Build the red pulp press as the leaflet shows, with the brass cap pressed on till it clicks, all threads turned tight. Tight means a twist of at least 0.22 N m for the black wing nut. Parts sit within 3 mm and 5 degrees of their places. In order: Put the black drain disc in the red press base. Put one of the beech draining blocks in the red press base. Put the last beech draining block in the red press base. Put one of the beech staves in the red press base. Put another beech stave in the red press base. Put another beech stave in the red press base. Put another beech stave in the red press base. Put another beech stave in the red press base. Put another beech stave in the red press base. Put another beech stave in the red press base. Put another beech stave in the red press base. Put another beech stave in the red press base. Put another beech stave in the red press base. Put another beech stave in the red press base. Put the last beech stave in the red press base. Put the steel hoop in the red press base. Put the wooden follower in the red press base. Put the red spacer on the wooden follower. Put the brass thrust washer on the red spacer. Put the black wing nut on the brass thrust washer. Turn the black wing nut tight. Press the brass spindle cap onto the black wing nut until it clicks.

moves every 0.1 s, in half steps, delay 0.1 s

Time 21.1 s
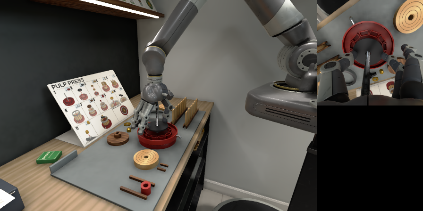C520 R494580423500600500419500442067t500451676i530594677m500541678r470595676e561439423

R500496500t500521496m500469491
R500494500t500513498i500508496m500480495r500508496
R500494500t500498500i500519490m500502500r500517491
R500494500t500487500i500522487m500517500r500527483
R500482498t500485500i500523484m500521500r500523484
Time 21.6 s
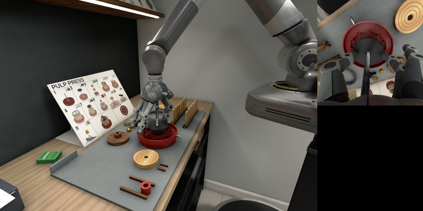C520 R494579423500600500419500442067t500451676i530602673m500541678r470601673e562439423

R499468494498502500500r500514489
R493460470489510493500t500494499i500510491m500508499
R483466442479518487500t500496499i500505496m500504499r500502498
R476492420471524483500t500497500i500504497m500503500
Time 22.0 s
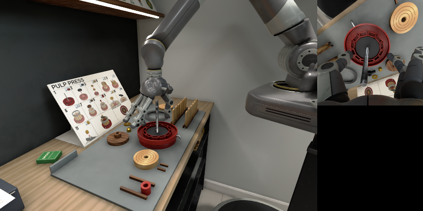C520 R492572418503600494416499446100t500437676i530622659m500561678r470624658e563438423

R474518410467528482500t500497500r500501499
R475530406463530483500i500501499
R477532408463530485500
R480542419466526488500
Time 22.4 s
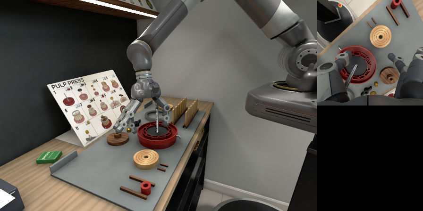C520 R487576397512594469406500465106t500435676i530624658m500564678r470625657e553448428

R483554432471520493500
R489554460482514498500i500502498
R497546485492506500500
R501526496
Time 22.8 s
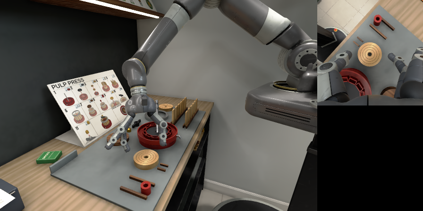C520 R484585385512587453403501477106t500435676i530623659m500564678r470625657e546456432

hold
hold
hold
hold
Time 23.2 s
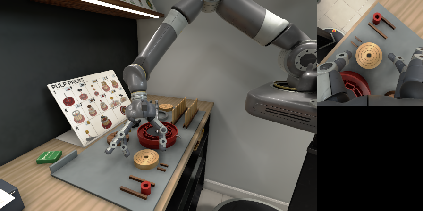C520 R484588385511587451403500477106t500434676i530623659m500564678r470625657e545459433

R502508500
R502518500
R502526500
R500526500t500504500i500502498m500496500
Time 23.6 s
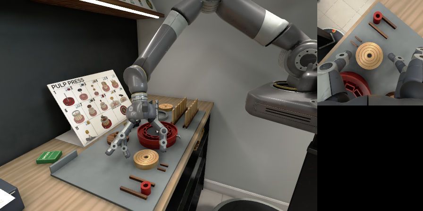C520 R484590385511587451403500477106t500434676i530623659m500564678r470625657e544460433

R500524500t500505500
R500518500m500496500
R500510500m500495500
Rt500502500m500495500
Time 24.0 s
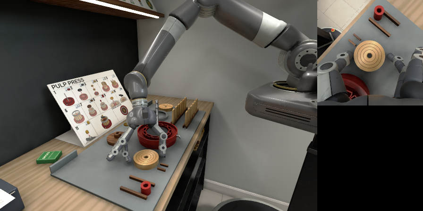C520 R484595385511587451403500477099t500438676i530622660m500561678r470625657e542463434

Rm500495500
Rt500503500m500495500
Rt500503500m500495500
Rt500504500m500495500
Rm500495500
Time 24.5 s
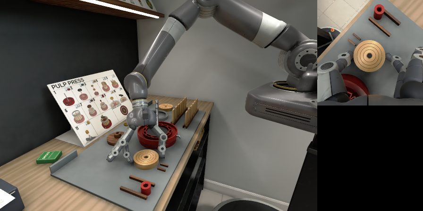C520 R484596385511587451403500477089t500441676i530622660m500553678r470625657e542464434

Rt500502500i500502498r500499501
Rt500505500i500499501m500490499r500494505
Rt500508500i500495504m500486499r500493506
R500496500i500492506r500492506
R500478500t500511500i500491507m500486499r500492506
R500454500i500492506r500492506
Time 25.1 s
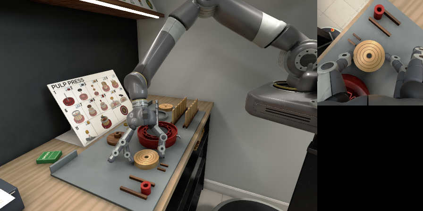C520 R484595385511587451403500477086t500441676i530615665m500551678r470617663e543462433

R502424500i500492505r500492505e530450485
R503400503i500496503m500486499r500492505
R510392511500502500500i500497502r500492505
R519394523i500496502r500492505
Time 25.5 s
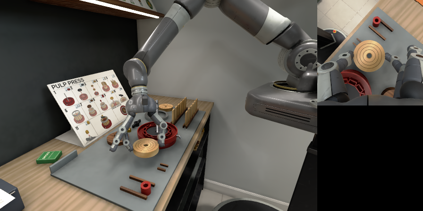C520 R485577385510587451403499478086t500442676i530608670m500551678r470608669e552449431

R535408541499504498500i500498501r500492505
R546420558499506498500i500498501r500491504
R546430573499506498500i500497502
R540434582500506498500
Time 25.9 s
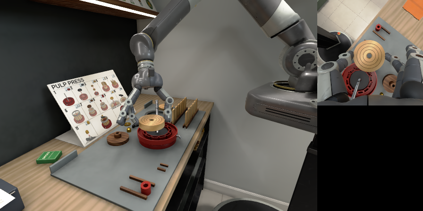C520 R493558395508587451402499482086t500442676i530605672m500551678r470598675e568437433

R522438588500508498500
R505442592499508498500
R492454595499508498500i500501499r500499501
R485474589500506498500
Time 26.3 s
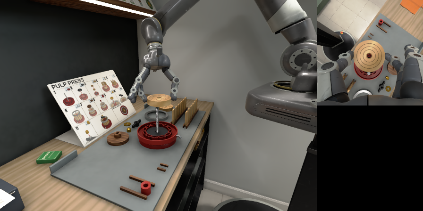C520 R496544415505587450401499488086t500442676i530602674m500551678r470595676e576433436

R489506555
R495530521500502500500i500498501
R499526504
hold
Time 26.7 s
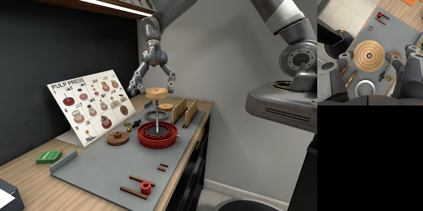C520 R494545425505587450400500490086t500442676i530603673m500551678r470594676e574435440

hold
Ri500498501
R498502500
R500510500
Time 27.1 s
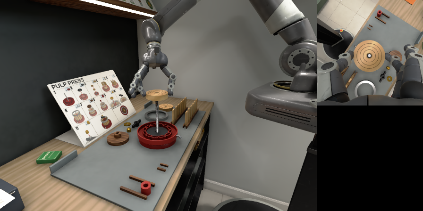C520 R494547425504587450400500491086t500442676i530600674m500551678r470594676e574436440

R500520500
R500528500
R500534500
R500548500
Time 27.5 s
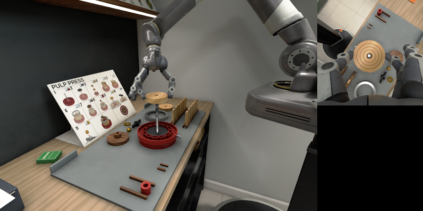C520 R494552425504587450400500491086t500442676i530599675m500551678r470594676e571438441

R500560500
R502568500
R500568500
R500568500
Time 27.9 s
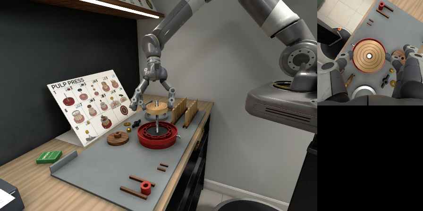C520 R494563425505587450400500490086t500442676i530599675m500551678r470594676e567442444

R500568500
R502564500
R502556500
R500542500
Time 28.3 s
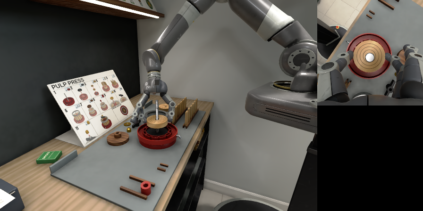C520 R494579425505587450400500490086t500442676i530599675m500551678r470594676e561450448

R500528500
R500514502
hold
hold
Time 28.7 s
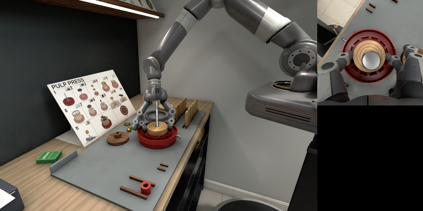C520 R494585425505587450400500491086t500442676i530599675m500551678r470594676e558453450

hold
R502496499t500505500m500492500
R502494499t500499500m500499500
R500494500m500501500
R500494502
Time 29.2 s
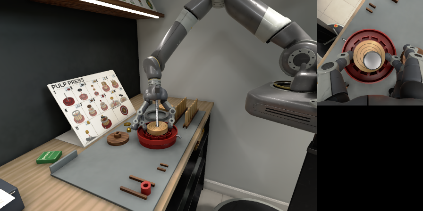C520 R494585424504587450400500491087t500441676i530599675m500552678r470594676e558453450

R499480504
R499460512t500499500i500505497m500502500r500506497e513480489
R499434531t500495500i500514491m500509500r500516491e523470489
R498418551500502500500t500492500i500516490m500511500r500523486
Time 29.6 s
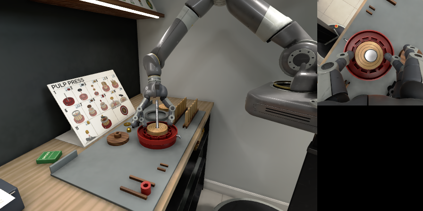C520 R494578427504587450400500491089t500440676i530601674m500553678r470597675e562448448

R500424576500512500500t500494500i500516489r500520488
R507442592502524499500t500499500i500513490r500515489
R514476604504538499500t500501500i500509492r500509493
R521506608504548499500t500501500i500506495
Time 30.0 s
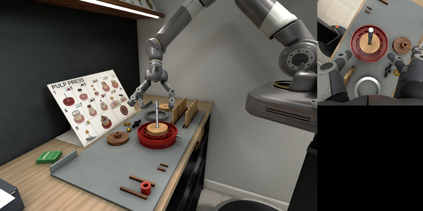C520 R494564441499587451400499500106t500434676i530618663m500563678r470619662e569444449

R523522610505552497500r500503497
R523526610507552498500i500502498
R524526607509552498500r500501499
R524526607507554496500
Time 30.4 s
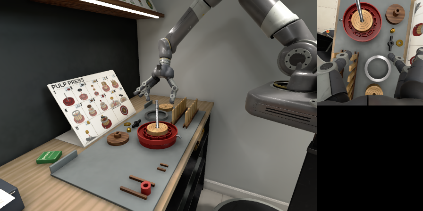C520 R499568466483589458407500538105t500435676i530624657m500563678r470623658e575443454

R523524608507554496500
R521526610507552496500
R521524608507552496500
R522526606505552495500
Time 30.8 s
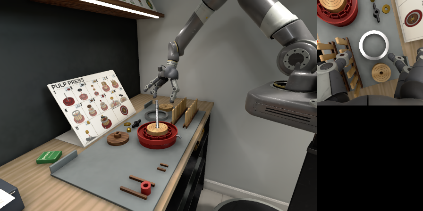C520 R503573490472592472430501572105t500435676i530624657m500563678r470625657e577444459

R520536597505548495500
R515548584505542495500
R508552551505526497500
R504548519502510499500
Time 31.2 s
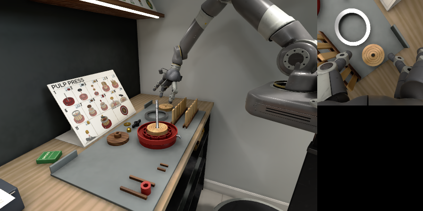C520 R508582512468594486461501592105t500435676i530625657m500563678r470625657e574450464

R501528502502502500500
hold
hold
hold
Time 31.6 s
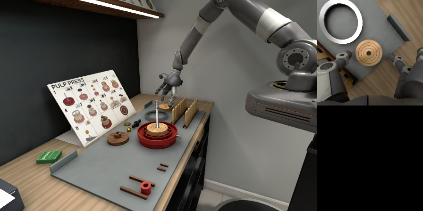C520 R508588515468594488465500594105t500435676i530625657m500563678r470625657e573454467

hold
hold
R498508500
R496518499
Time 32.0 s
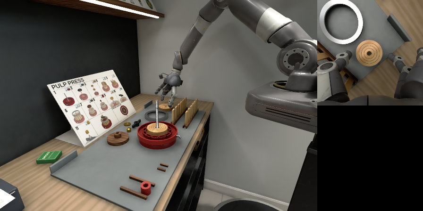C520 R508589514468594488465500594105t500435676i530625657m500563678r470625657e573454467

R496526499
R498528500t500504500m500497500
R500524498m500496500
R502518499t500504500m500496500
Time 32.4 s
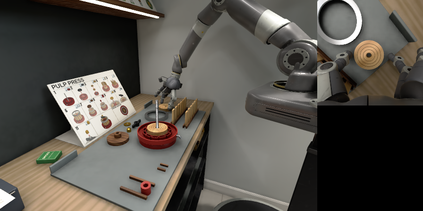C520 R508594514468594488465500594103t500436676i530625657m500562678r470625657e572457469

R502510500t500503500m500496500
Rm500496500
Rm500495500
Rt500503500m500495500
Rm500495500
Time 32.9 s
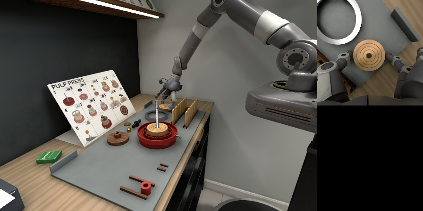C520 R508596514468594488465500594091t500440676i530625657m500555678r470625657e571458470

Rt500503500m500495500
Rt500503500m500495500
Rt500503500m500495500
Rt500499500m500499500
Rt500503500i500498502m500494500r500498502
R500496500t500507500i500495504m500489499r500493506
R499476498t500509499i500493506m500486498
R498452491500498500500i500492506r500492506
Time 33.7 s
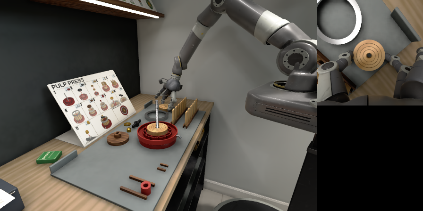C520 R508595514468594488465500594085t500442676i530623658m500550678r470623659e571458470

R496430466500494500500t500510499i500492506m500486498r500492506e506452456
R492422438500490500500i500492506r500492506
R488428415500486500500t500510500i500492505r500492505
R485438402498482500500i500492505r500492505
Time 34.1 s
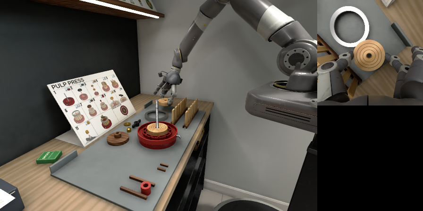C520 R506580505468594487460499592084t500443676i530613666m500550678r470612667e575445458

R484444395499482498500i500492505r500492505
R484446395499482498500i500493504r500492505
R486446396500482500500i500493504r500492505
R485446398500482500500i500493504r500494503
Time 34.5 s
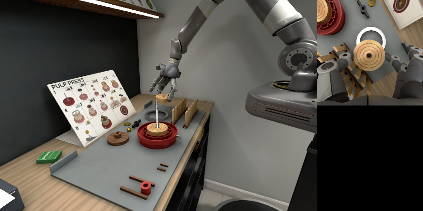C520 R503568482471594483448499586084t500443676i530604671m500550678r470603673e579434444

R485444398498482500500
R484444395498482500500i500494503
R485446398498482500500r500497501
R485444398498482500500
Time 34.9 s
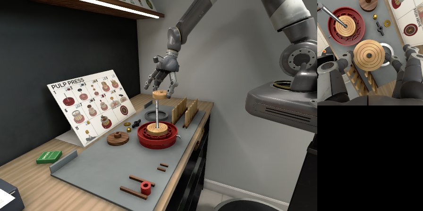C520 R500557462473594480439499579084t500443676i530598675m500550678r470598675e583429434

R486444396499482498500
R484448397499482498500
R484458397498482500500
R486472406498484500500
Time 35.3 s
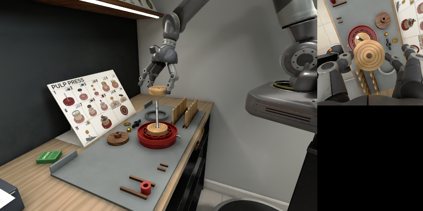C520 R496544436477594475427500569084t500443676i530595676m500550678r470595676e589423422

R492504440500490500500
R496532474
R499528496498498501500
R500510500
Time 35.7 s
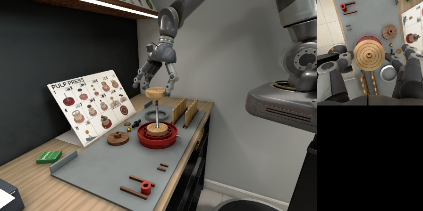C520 R495545424478594475423500564084t500443676i530595676m500550678r470595676e588423421

hold
hold
R500510502
R501522502
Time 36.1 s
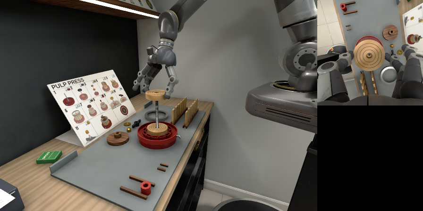C520 R495547424478594474423500563084t500443676i530595676m500550678r470595676e587424422

R502528500
R500532500
R500542500
R500552500
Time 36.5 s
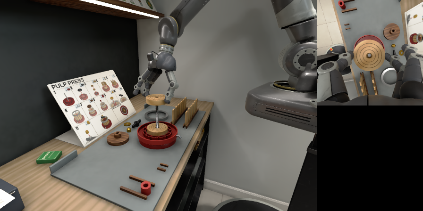C520 R495552424478594473423500563084t500443676i530595676m500550678r470595676e584425423

R500560500
R500562500
R502562500
R502560500
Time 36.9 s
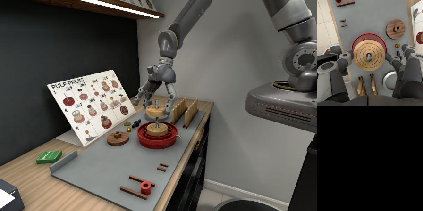C520 R495565424478594473423500564084t500443676i530595676m500550678r470595676e577429427

R500556500
R500548502
R502536500
R502524499
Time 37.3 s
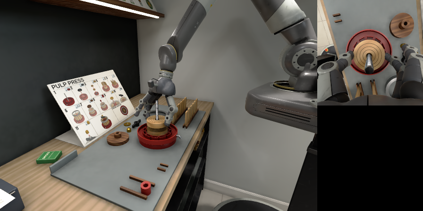C520 R495579425478594473423500563084t500443676i530595676m500550678r470595676e569436433

R500512500
hold
hold
hold
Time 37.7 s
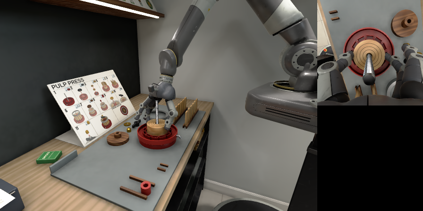C520 R495581425478594473423500563084t500443676i530595676m500550678r470595676e568437433

R502496500t500505500m500493499
R500494500t500501500m500499500
R500494500t500498500m500501500
R500492500t500497500m500502500
R502476500500500498500t500495500m500503500
